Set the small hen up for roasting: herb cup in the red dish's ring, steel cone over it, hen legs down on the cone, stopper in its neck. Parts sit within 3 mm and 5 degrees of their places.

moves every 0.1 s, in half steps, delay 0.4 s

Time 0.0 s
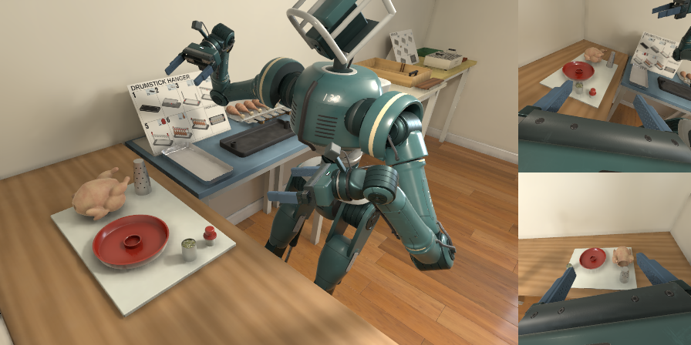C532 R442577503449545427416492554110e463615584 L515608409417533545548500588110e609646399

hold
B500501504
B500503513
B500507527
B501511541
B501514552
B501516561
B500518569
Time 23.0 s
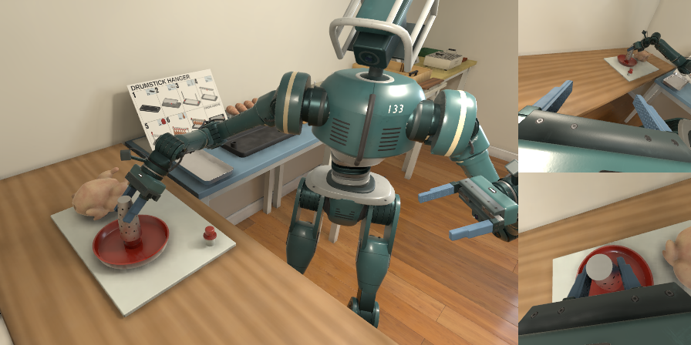C532 R416644418448569450432502573045e463630515 L593608384406533489489500599110e676646430

hold
R502500501
R500502500
R500504500
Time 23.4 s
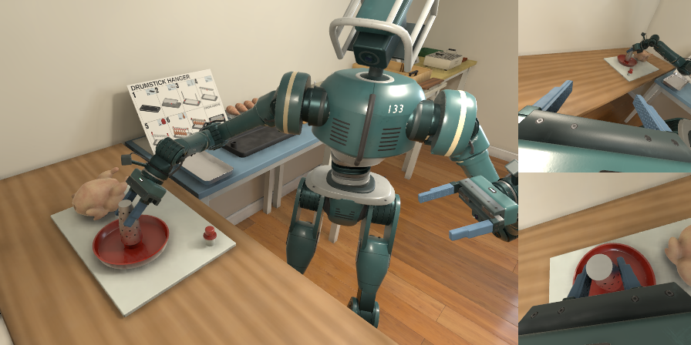C532 R416647418448569450432502573045e463631515 L593608384406533489489500599110e676646430

R500508500
R500512500
R500516500
R500518500
R502516501
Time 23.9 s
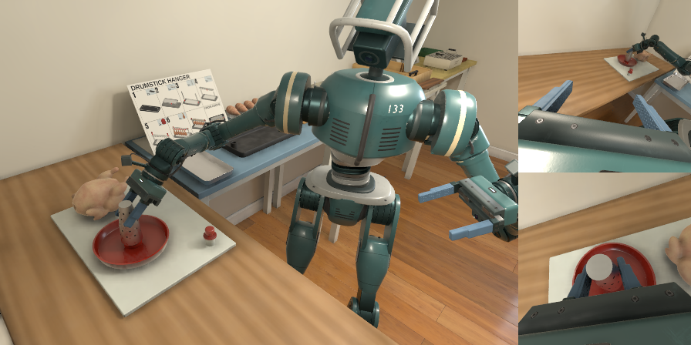C532 R416648418448569450432502573045e463631515 L593608384406533489489500599110e676646430

R502510501
R500508500
hold
hold
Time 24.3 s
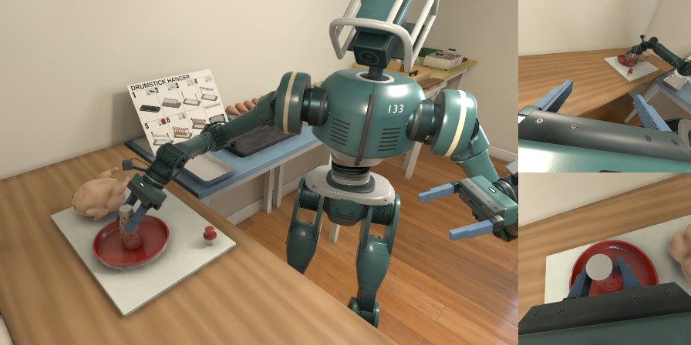C532 R415651418448569450432502573045e464632516 L593608384406533489489500599110e676646430

hold
R500504500500500500540
R500504500500500500540
R500498500500500500540
R502494501500500500540
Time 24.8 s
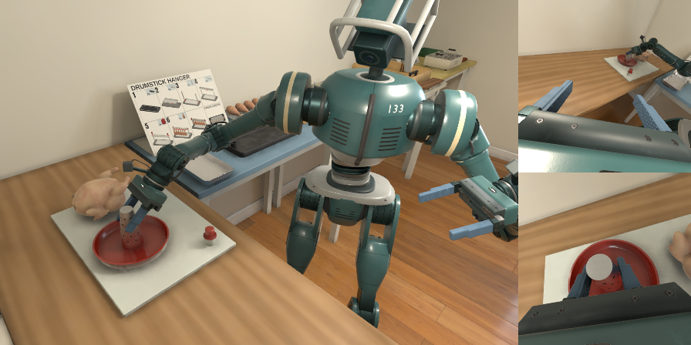C532 R415652418448569449432502573045e465633516 L593608384406533489489500599110e676646430

R504484505500500500540
R507470508500500500532
R508450514
R509432521501500498500
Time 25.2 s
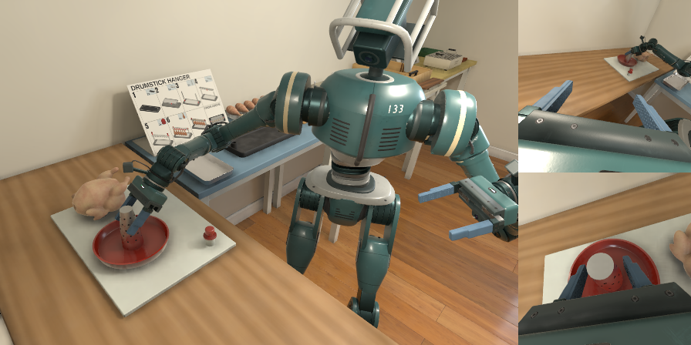C532 R416652418448569449432502573069e465633516 L593608384406533489489500599110e676646430

R502414533508500490500
R488404543516498484500
R459414555523498478500
R433434564528496474500
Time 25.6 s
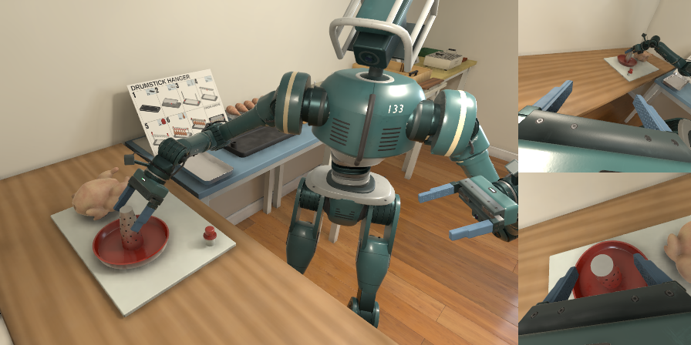C532 R417648419448569449432502573100e465632517 L593608384406533489489500599110e676646430

R415460572529496472500
R408480577529496472500
R407496579529496472500
R409508575528496474500
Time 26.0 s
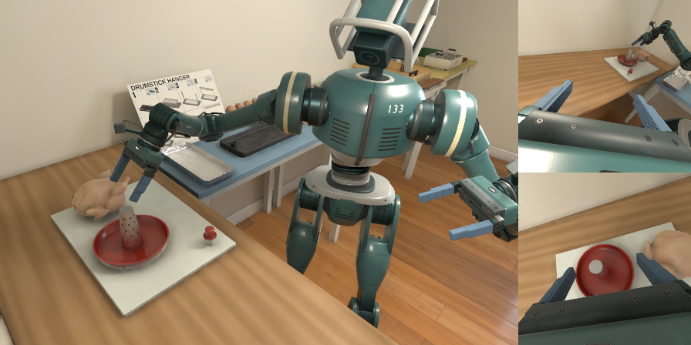C532 R414628429456578456431501572110e458622516 L593608384406533489489500599110e676646430

R418524567525498479500
R431538556519498485500
R452550538514500492500
R471554520
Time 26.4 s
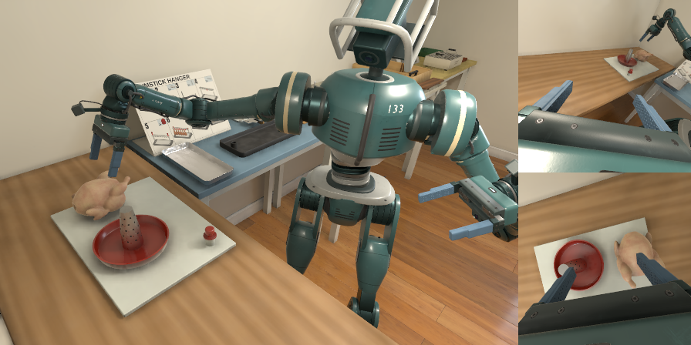C532 R395622445475593473428501570110e450606511 L593608384406533489489500599110e676646430

R485548506
R493536501
R496520500
hold
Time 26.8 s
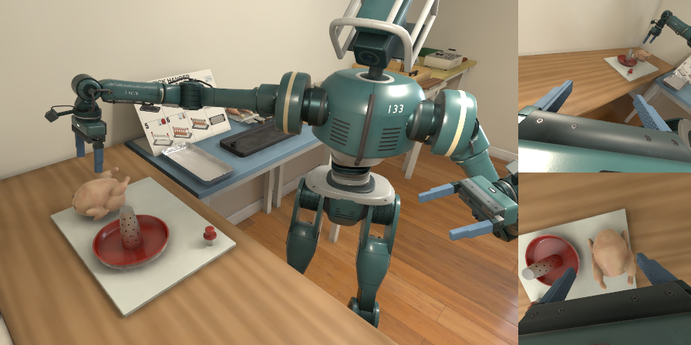C532 R381629456488598486427501568110e447591507 L593608384406533489489500599110e676646430

R500502500
hold
hold
hold
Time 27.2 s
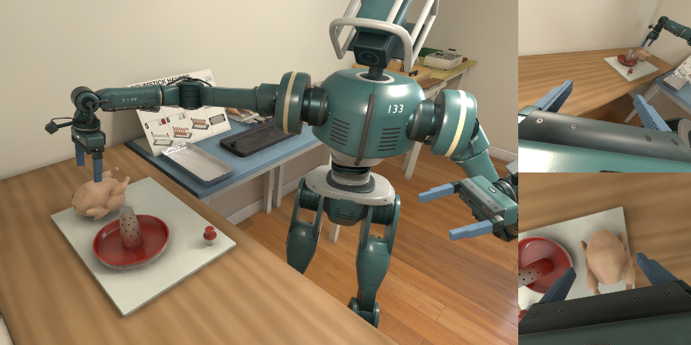C532 R379637457488598487427500569110e447591506 L593608384406533489489500599110e676646430

R501512498
R499524497
R497542496501498498500
R496552495
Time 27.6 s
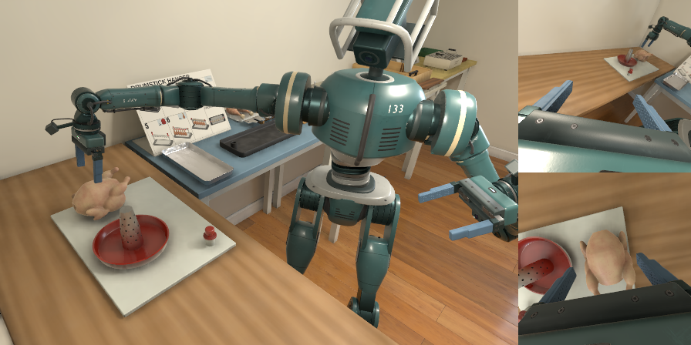C532 R379637457488598487427500569110e447591506 L593608384406533489489500599110e676646430

R496554495502498501500
R496552495
R496542495
R497532496
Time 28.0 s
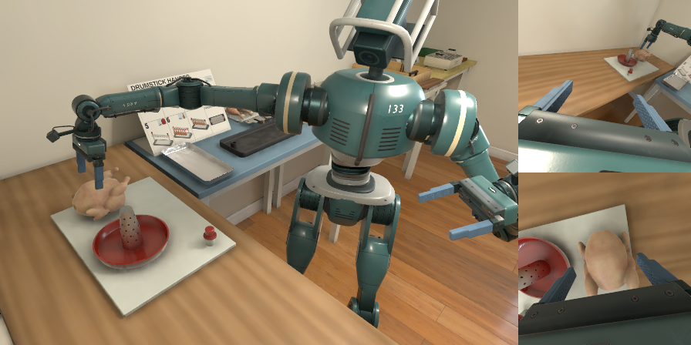C532 R379644456489599487427501568110e447590506 L593608384406533489489500599110e676646430

R498522499
R498516499
R498510499
hold
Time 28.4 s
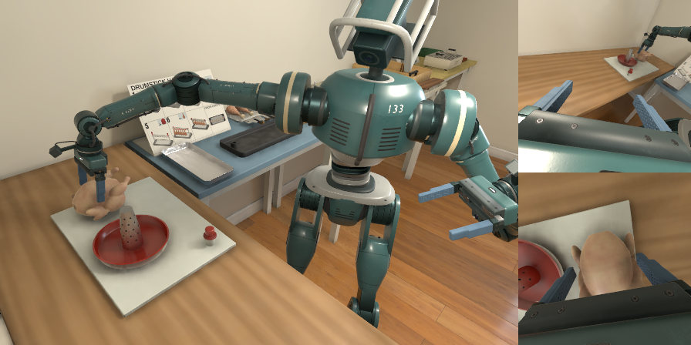C532 R378654455489599488427500568110e446585502 L593608384406533489489500599110e676646430

hold
hold
R500500500500500500460
R500500500500500500460
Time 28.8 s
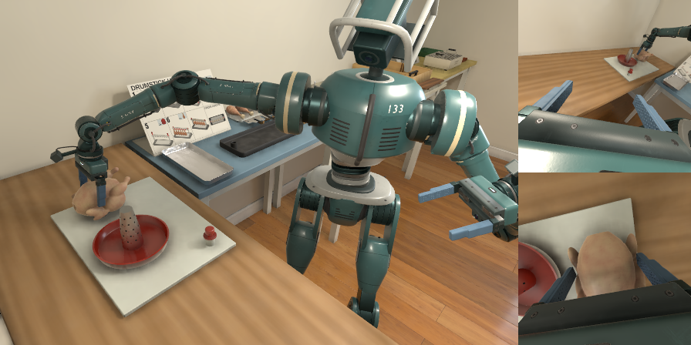C532 R378658455489599488427500568110e446584500 L593608384406533489489500599110e676646430

R500500500500500500460
R500500500500500500460
R500500500500500500490
R500500500500500500490
R501496503499500502490
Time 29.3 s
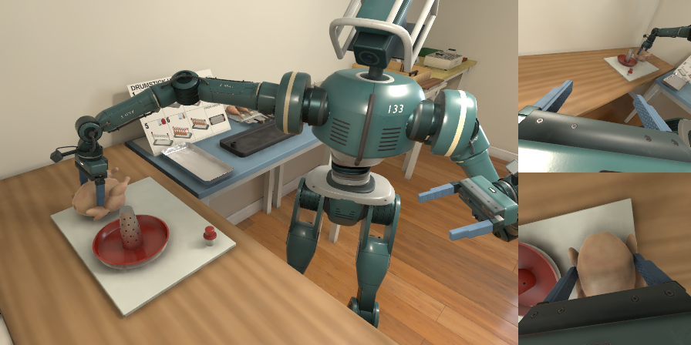C532 R378658455489599488427500568099e446584500 L593608384406533489489500599110e676646430

R503490504495500504490
R505488498488498509500e513590560
R504486493481498515500e525616559
R502484496475502521500
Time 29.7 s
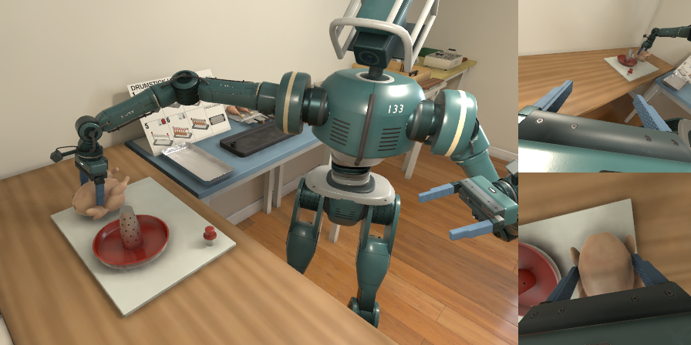C532 R378658455489599488427500568094e446584500 L593608384406533489489500599110e676646430

R501480498470502527500
R501474503464500533500
R503470504459500537500
R504468505457500538500
